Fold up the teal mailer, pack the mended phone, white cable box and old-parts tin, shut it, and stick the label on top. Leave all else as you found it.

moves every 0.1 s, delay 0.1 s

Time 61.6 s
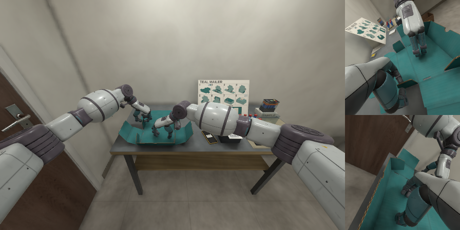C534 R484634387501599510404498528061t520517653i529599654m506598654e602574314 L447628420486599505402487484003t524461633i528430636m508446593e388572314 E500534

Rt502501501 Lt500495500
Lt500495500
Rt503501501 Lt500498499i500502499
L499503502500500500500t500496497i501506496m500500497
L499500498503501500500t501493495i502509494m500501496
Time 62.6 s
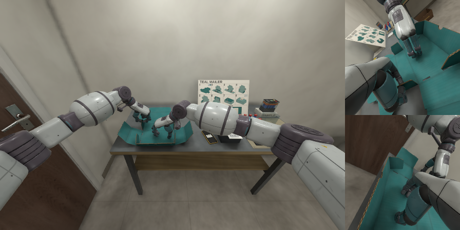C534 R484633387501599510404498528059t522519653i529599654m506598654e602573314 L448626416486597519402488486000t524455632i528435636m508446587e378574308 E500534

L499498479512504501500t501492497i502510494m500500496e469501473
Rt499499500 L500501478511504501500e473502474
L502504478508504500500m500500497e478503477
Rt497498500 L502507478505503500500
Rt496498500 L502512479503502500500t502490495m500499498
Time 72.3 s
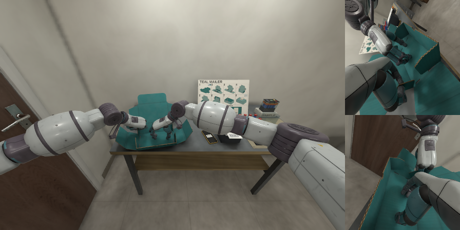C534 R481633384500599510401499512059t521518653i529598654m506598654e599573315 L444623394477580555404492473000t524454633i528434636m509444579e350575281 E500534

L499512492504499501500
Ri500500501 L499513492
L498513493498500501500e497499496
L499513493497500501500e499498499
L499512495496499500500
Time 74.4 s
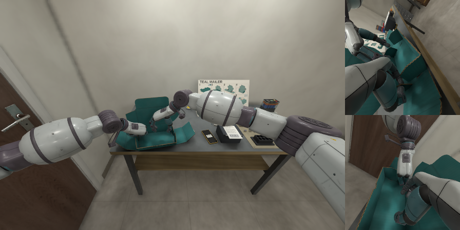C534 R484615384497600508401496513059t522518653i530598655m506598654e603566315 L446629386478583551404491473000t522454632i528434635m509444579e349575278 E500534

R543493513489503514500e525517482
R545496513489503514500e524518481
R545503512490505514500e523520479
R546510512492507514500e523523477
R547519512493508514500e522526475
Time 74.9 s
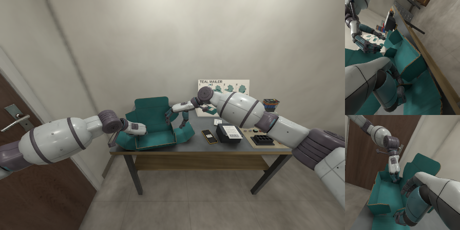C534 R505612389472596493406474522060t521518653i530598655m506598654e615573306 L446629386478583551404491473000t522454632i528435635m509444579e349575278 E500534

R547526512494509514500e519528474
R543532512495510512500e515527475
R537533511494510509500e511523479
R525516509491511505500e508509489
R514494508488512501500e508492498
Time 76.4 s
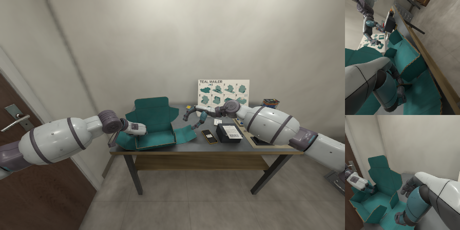C534 R526611391432570479455482587060t521518653i530598655m506598654e636576286 L446629386478583551404491473000t522454632i528435635m509444579e348575278 E500534

R490495487489513508500
R490495487489514508500
R490495487489514507500
R490495488489512506500
R493497493493507504500e506485498
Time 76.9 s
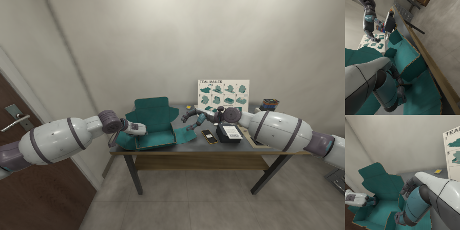C534 R520607384418556485480496598060t521518653i530598655m506598654e643570280 L446629386478583551404491473000t522454632i528435635m509444579e348575278 E500534

Re502493500
hold
R500502501500500500500
hold
R499501500 Lt507483492i504519487
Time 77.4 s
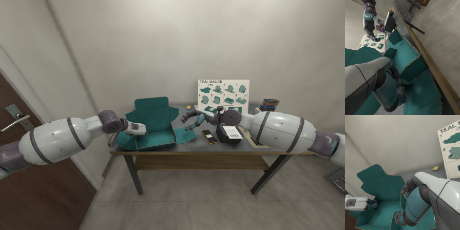C534 R519606383416553486484500599060t521518653i530598655m506598654e644566280 L446629385478583551404491473000t522454632i528435635m509444579e348575278 E500534

hold
Rt500492501i500510499m500504500
Rt498472500i500531494m500519498
Rt499454490i499544487m500542490
Rt498452480i500547478m500549482
Rt499466480m500541480
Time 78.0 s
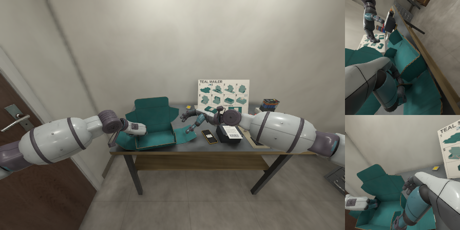C534 R519606383416553486484500599112t520491653i530628649m506619652e644566280 L446629386478583551404491473000t523454632i528435635m509444579e349575278 E500534

Rt501482485i500517488
Ri500506496
Rt502498496
Rm500501499
R498505502
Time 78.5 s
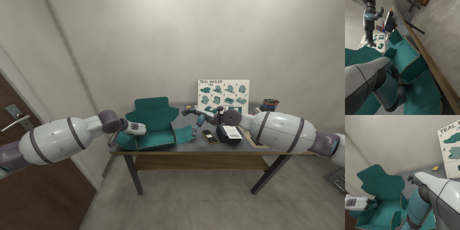C534 R519606383416553486484500599119t521456630i530660631m506660632e644566280 L446629386478583551404491473000t523454632i528435635m509444579e349575278 E500534

R494519506
R488532509500499500500
R481536507
R475532503e484513514
R471527498500500500500e484505516
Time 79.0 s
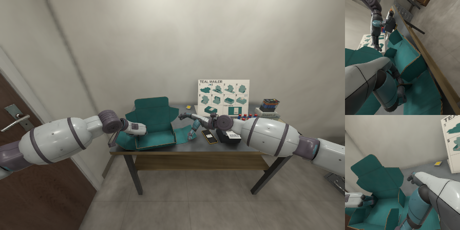C534 R513619385416553485482500598119t521456630i530660631m506660631e639573283 L446629385478583551404491473000t523454632i528435635m509444579e348575278 E500534

R468524494
R466523493
R470521494
R483512497
R495504500
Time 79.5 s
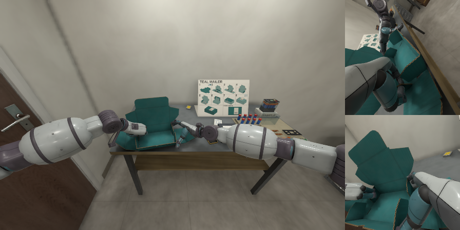C534 R497631382416553485482500598119t520456630i530660631m506660631e631575292 L446629386478583551404491473000t523454632i528435635m509444579e349575278 E500534

Rt501499500
hold
Rt501499499
Ri500499500 Lt507483492i504519487
R500502502
Rt501500500
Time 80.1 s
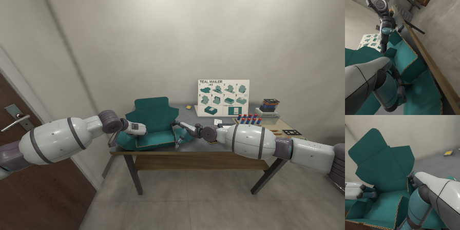C534 R497631383416553485482500598119t521455630i530660630m506660631e630575293 L446630386478583551404491473000t523454632i528435635m509444579e349575278 E500534

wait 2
Ri500498502m500497502
Ri500494506m500494506
Ri500491509m500491509
Ri500501499m500490510
Rt500504503i500498500m500500498
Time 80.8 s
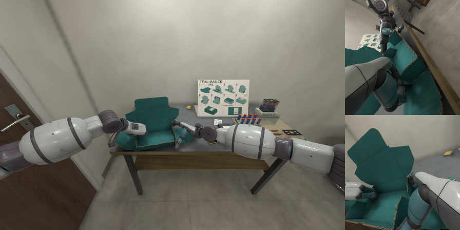C534 R497631383416553486483499599119t522455630i530657634m506656637e630575293 L446630386478583551404491473000t523454632i528435635m509444579e349575278 E500534

Rt500509507i500495502m500500497
Rt500514510i499489506m500496498
R499501501t500512508m500493501
Rt500511507i500489507m500490505
Rt500508504i500491505m500496503
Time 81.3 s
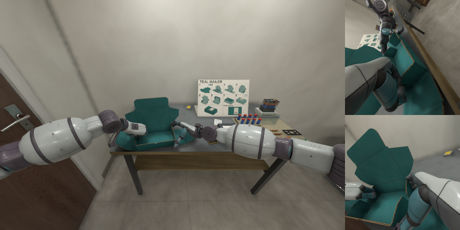C534 R497631383416553485482500598119t521466638i530650637m506650637e630576293 L446630385478583551404491473000t524454632i528435635m509444579e349575278 E500534

Rt500506503i500491505m500497503
R498502501t501509505i499492504m500498502
R498502503
R497502504t500508503i500493504m500497502
R498502504t499508504i500490506m500495504
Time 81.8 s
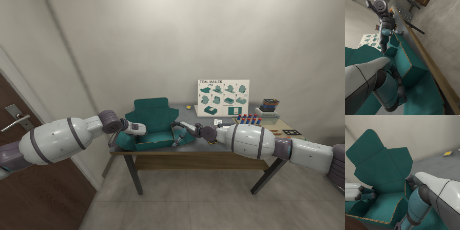C534 R497631384416553486483499599119t522478646i530643642m506645641e629576293 L446630385478583551404491473000t524454632i528435635m509444579e348575278 E500534

R498501504t499509504i500490505m500494504
R498502504t500510504i500491505m500494504
R497502504t500510502i500491504m500495503
R497502504t500511503m500496503
R497502505t500513503i499490505m500495503
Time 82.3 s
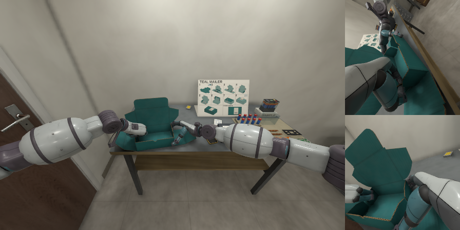C534 R497631386416553486483499599119t522481648i530638646m506639646e628577293 L446630386478583551404491473000t524454632i528435635m509444579e348575278 E500534

R498502504t501514504
R498502503t501516504i499490504m500495502
Rt501516504i499489504m500495502
hold
hold
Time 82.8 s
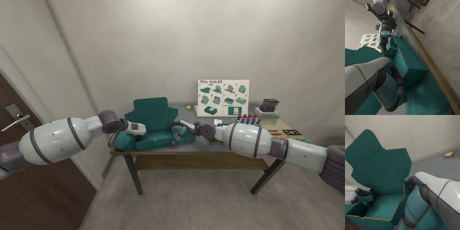C534 R496631387416553486483499598119t521481648i530637648m506637649e627579294 L445630386478583551404491473000t525454632i528435635m509444579e348575278 E500534

hold
hold
hold
L498504500t505485494i503516489
L498502500t502494498i501507496
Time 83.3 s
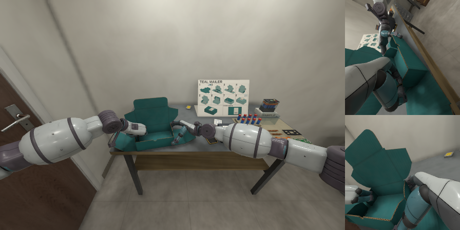C534 R497631387416553486482499598119t521482648i530638648m506637649e627579294 L445630386478583551404491473000t525454632i528435635m509444579e348575278 E500534

L498501500t500501500i499500500
L498502501499500500500i500499500
L498501503496499499500t500501500
L497501506492499498500t500501500i500499500
L497500508490499497500t500502500i499498500
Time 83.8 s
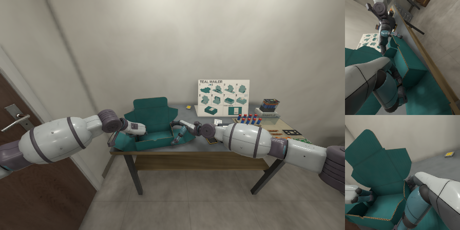C534 R496631387416553486482499598119t522482648i530638648m506637649e627579293 L445630386478585548404491473000t524456633i528434635m509444579e349575278 E500534

L498500504489499496500t500507501i499492500m500501503
Rt500516504i499490504m499494502 L502499485487499496500t500510501i498485499m500501507
L506499467484499497500t500512502i498485500m500502509
L512499473487500498500t500508500m500501509e501496503
Rt500519504i499488504m499492502 L516500491492500498500t500504499m500500506e507497511
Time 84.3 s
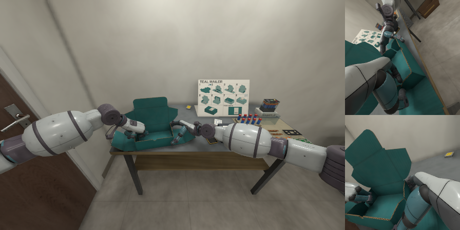C534 R496631387416553486483499598119t522482648i530638648m506637650e628578293 L445630379482595527404490473013t524466634i526420634m509446586e350573281 E500534

L512501501t500500499m500499504e506499509
L504498501498500499500e503500504
L497477500494500498500t500498500
L492457501490499495500m500500501
L484451504491497489500
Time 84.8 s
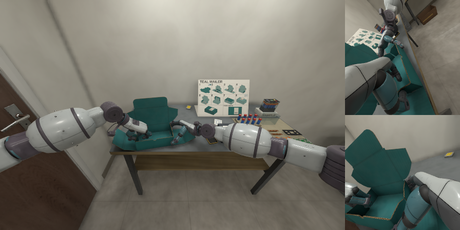C534 R496631387416553486483499598119t523482649i531638648m506637650e628578293 L449626376485597518404490475018t524469633i526416635m509446592e352572284 E500534

L476459504493495485500t500499500
L471463504495493483500
L473468503496494483500e484494479
L482481502498496489500
L493493502499498495500
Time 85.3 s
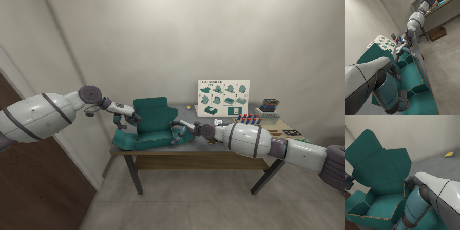C534 R496631387416553486483499598119t523482649i530638648m506637650e628578294 L439604378509599506406511467016t524468633i526416635m509446593e346567277 E500534

hold
hold
hold
Rt499519504i498490504m500492502
L500500499
L500500498
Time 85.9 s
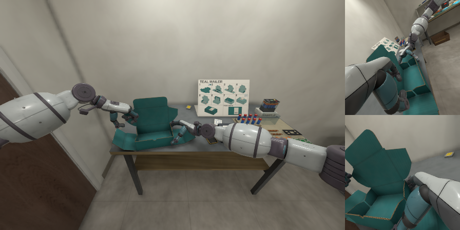C534 R496631387416553486483499598119t523482649i530639648m506637650e628578294 L438602378513599505407514465016t524468633i526416635m509446593e345566276 E500534

R500502500
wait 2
Lt500500501i500498502
Lt500506509i499490512m499499512
Lt500522518i500474519m498489535
Lt501536518i502467516m497456555
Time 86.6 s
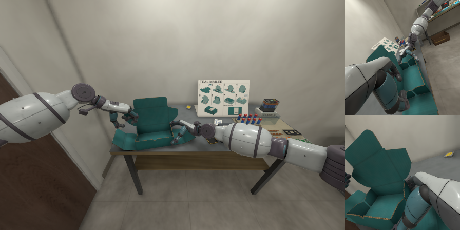C534 R496631387416553486483499598119t522482649i530639648m506637650e628578294 L438602377513599505407514465020t524469636i525413640m508446596e345566275 E500534

Lt500532510i505472506m498430546
Lt497524500i505481499m499438523
hold
Lm500488499
Rt498520504i499489504 Lm500496500
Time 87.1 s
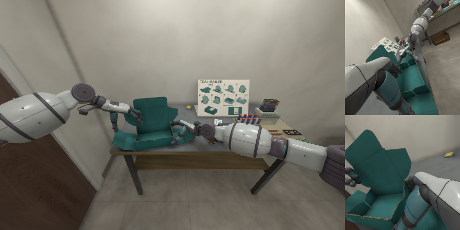C534 R496631387416553486483499598119t522482649i530639648m506637650e628578294 L438602377513599505407514465119t522511652i530371654m506374655e345566275 E500534

hold
hold
hold
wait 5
R501502501499502499500
R502502500499504500500
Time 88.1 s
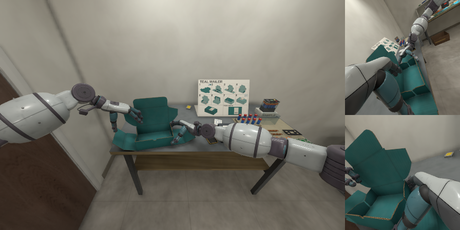C534 R496631387416553486483499599119t522483649i530639648m506637650e628578294 L438602377513599505407514465119t522513652i530370654m505370655e345566275 E500534

R502502499499504500500e503497498
R503502499499505500500e504521487
R505502500499506500500
R505502501500506500500t501520504m499490502
R504503501500506499500
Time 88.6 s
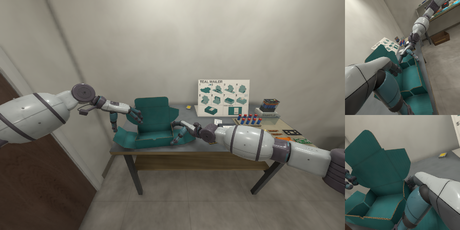C534 R497631387415553493491500600119t521483649i530639648m507638650e629580291 L438602377513599505407514465119t522513652i530370654m505370655e345566275 E500534

R504502501499506499500
R505502501499506500500
R505502501500506500500
R504502501500505500500
hold
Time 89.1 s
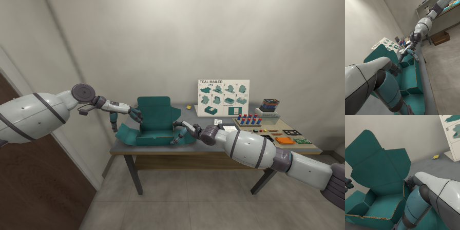C534 R499631388415553501500499600119t522483649i530639648m507638651e629590285 L438602377514599505407514465119t522513652i530370654m505370655e345566275 E500534

R501502501499501500500
hold
R501502501
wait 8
Rt499521504i500490504m497490502
hold
hold
hold
hold
hold
hold
L489501505500502500500t500496501i500501500m500501500
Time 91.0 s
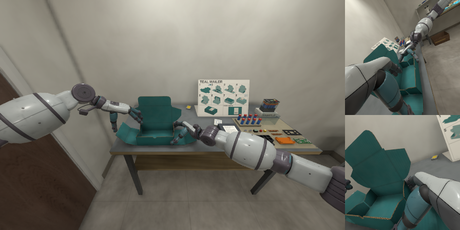C534 R499631388415553502501499600119t522483649i530639648m507638651e629592284 L438602377513599505407514465119t522513652i530370654m505370655e345566275 E500534

L477501509500504499500t500490502i500504501m500504500
L472502511500504498500t500487501i500507501m500508500
L473503511500504498500t500487501i500509501m500510500
L473502511500504499500t500489500i500510500m500511500
L473501511500504499500t499490500i500510500m500510500
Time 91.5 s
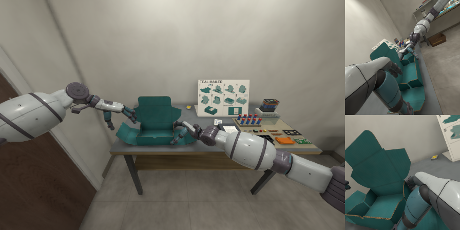C534 R499631388415553502501499600119t522483649i530639648m506638651e629592284 L428603381516599504406517471102t522500653i530378655m506377655e345568275 E500534

L474502511501504499500t500489500i500510500m500511500e502498504
L474502511501504499500t500489500i500510500m500511500
L473501511500504499500t500489500i500510500m500511500
L474503511500504499500t500491500i500510500m500511500
L475507511500503499500t500493500i500511500m500511500
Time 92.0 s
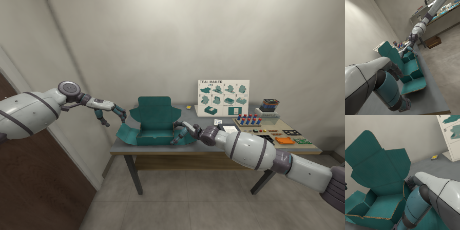C534 R499631388415553502501499600119t522483649i530639648m506638651e629592284 L413603387519598504404520479068t521484653i530395655m506395655e346568277 E500534

L478512509500503499500t500499500i500505500m500505500
L485520506501502498500t500499500i500505500m500505500
L492526503501501498500m500501500e501507498
L496529501500500498500t501490498i500508499m500504499
L497528500500500498500t500499500i500502500m500501500
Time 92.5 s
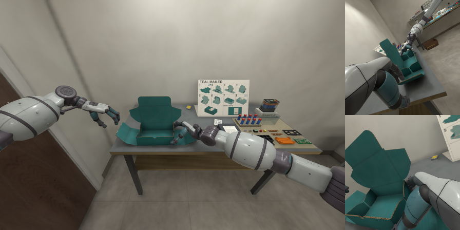C534 R499631388415553502501499600119t522483649i530639648m506638651e629592284 L404611391523597504404524483052t521478653i530406655m506406655e349571280 E500534

L499529500501500498500m500501500
L501528500501500498500
L509523500501500497500i500499500
L518517501501500495500
L525508501501500492500
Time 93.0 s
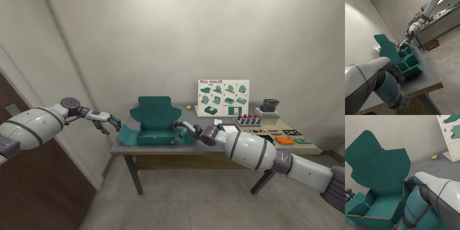C534 R499631388415553502501499600119t522483649i530639648m506638651e629592284 L405625391528596505406529484049t521477653i530408655m506408654e350578278 E500534

L526502500502500488500m500499500e504512498
L520498500503500486500
L513497500503500485500
L511496499503500484500
L514494499503500484500
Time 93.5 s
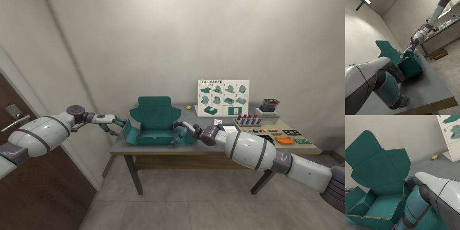C534 R499631388415553502501499600119t522483649i530639648m506638651e629592284 L416626391548587508414549485049t521477653i530407655m506407654e353585277 E500534

L523491500503500485500
L532489501503500486500m501499501e508517499
Re500498502 L540490501502500491500i500499500e507511502
L545492501500500498500
L548493501499500503500i500498500m499501500
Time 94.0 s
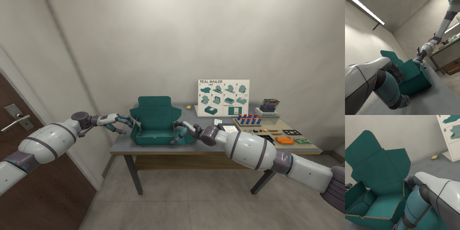C534 R499631388415553502501499600119t522483649i530639648m506638651e630592284 L431620391568573512429569487049t521477653i530409654m506406655e356594276 E500534

L545495502499500507500m499501499
L531500502498500512500i500497501e501486512
L515505502497500515500i500499500e496478512
L506506501497500517500i500501500
L504507501497500517500
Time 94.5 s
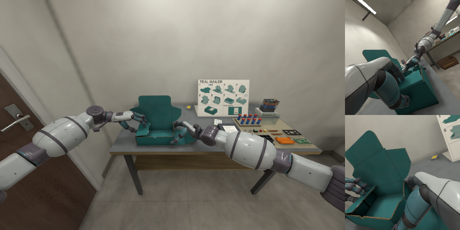C534 R499631388415553502501499600119t522483649i529639648m506638651e629592284 L448619391556583509419556486050t521477653i530406655m506407654e358589282 E500534

L505507502497500517500
L505508502496500518500m501500501
L506509502496500518500
L505510502496500518500
L504511501496500517500e508482517
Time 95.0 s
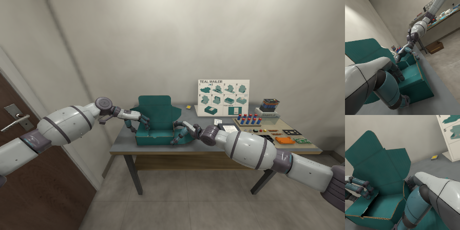C534 R499631388415553502501499600119t522483649i530639648m506638651e629591284 L450623391527596505405527484050t521477653i530407655m506406655e359579289 E500534

L504510501497500516500
L502506501498500511500m499502500
Ri501489504m497489502
Lm499502500
hold
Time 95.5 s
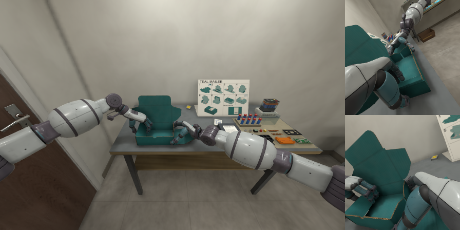C534 R499631388415553502501499600119t522483649i530640648m506638651e629591284 L450627391505600501402505483050t521477653i530407655m506405655e363573295 E500534

Rt499516503i501492503m498492501 Lt500498500i500502500
Rt500505501i500497501m499497500 L500502501t500494500i500505500m500502499
Rt500499500i500501500m500501500 L499503501i500505500m500501499
L498504501500500499500t500495500i500505500
Rt500499499i500500499m500500499 L497504500501501498500t500500499i500501500
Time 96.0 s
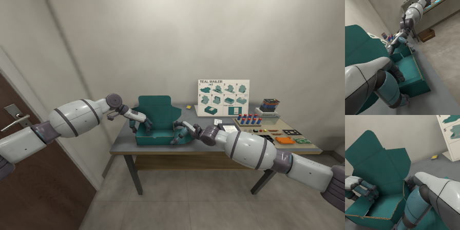C534 R499631388415553502501499600119t522482649i530641647m506639650e629591284 L450627391505600501402505483044t522473654i530411655m506406655e363573295 E500534

Rt499500499i500499500m500500499 L497505499501501498500t500495499i500503499m500502500
L497506499500501498500t500495499i500503499m500503500
L497507499500501498500
Ri499497501 L496508499500502498500i500503500
L496507499500502498500t500497500i500503500m500501500
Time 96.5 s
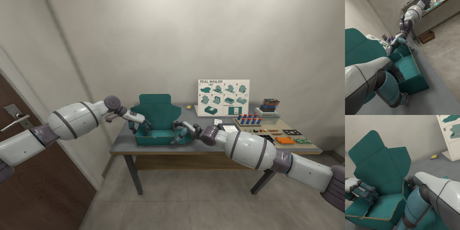C534 R499631388415553502502500600119t523480647i530644646m506640649e629591284 L449629391509600501402509485036t522468653i530414654m506409654e362575293 E500534

Ri499497501 L496506500501501498500t500497500i500504500m500502500
Rt499502501i500497501 L497505499500501498500t500496499i500505499
L497505499t500495499i500506499m500503499
Rt499503501i500497501 L497505499500501500500t500495499i500506499m500503499
L496503499500501501500t500495499i500506499
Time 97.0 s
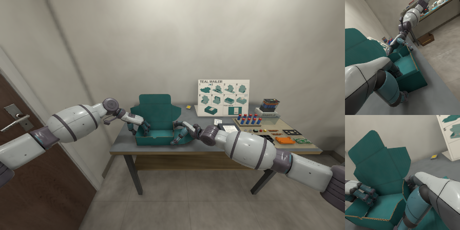C534 R499631388415553501502500600119t522479647i529642646m506640649e629591284 L448632391513599501402513487030t522464652i530416654m506411654e362578292 E500534

L496502499500501501500t500495499i500507499m500503500
Rt499503501 L497500500t501495499i500508499m500503500
Rt499504501 L497499500500501501500t500495499i500509498m500504500
Ri500498502 L497499500500500502500t500493499i500510498
L497500500499500503500t500491498i500510497m500504499
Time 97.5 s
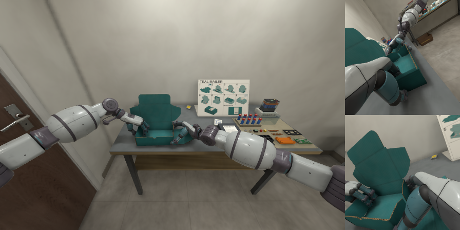C534 R499631388415553501502500600119t522480647i529642646m506640649e629591284 L447632390512599501401512489024t522460652i530418654m506414654e362578292 E500534

Lt500490497i500511497
Rt499502500i500497501 L499501500500500501500t500489497i500512497m500504499
L499502500t500488497
Lt500488497i500512497m500504499
Lt500487496i500513496m501504499
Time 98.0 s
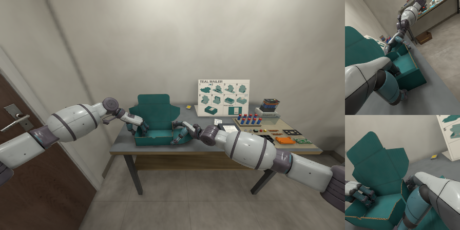C534 R499631388415553502502500600119t522481647i530642647m506640649e629592284 L446632390509600501401509488019t522458651i530421654m506417654e362577293 E500534

L500501500t500486496m501505499
Ri500497501 Lt500485496i499514496
Rt499501501
Lt500484494i499515495m500506498
R500500499 Lt501483494i500516495m500506498
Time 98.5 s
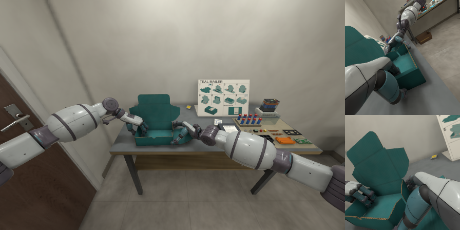C534 R499631388415553501502500600119t521481647i530642646m506640649e629591284 L445633390509600501401509488015t522456651i530422654m506419654e362577293 E500534

R500499499
Lt501482494i500517494m500506498
R500500500t500502501 Lt501481493m500506498
hold
Lt502479492i499518493m500507498
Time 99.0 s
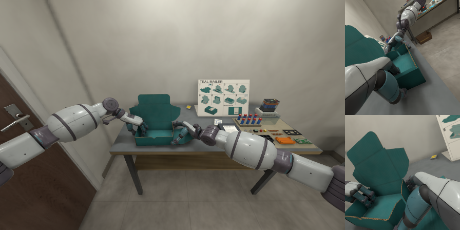C534 R500631388415553502502500600119t521480647i529642646m506640649e630591284 L445633390509600501401509488011t522454651i530424654m506421653e362577292 E500534

Rt501503500
Lt502478492i500519493
Lt502477491i500520492m500507497
L500500500500500500500
Lt502476490i500521492m500508497
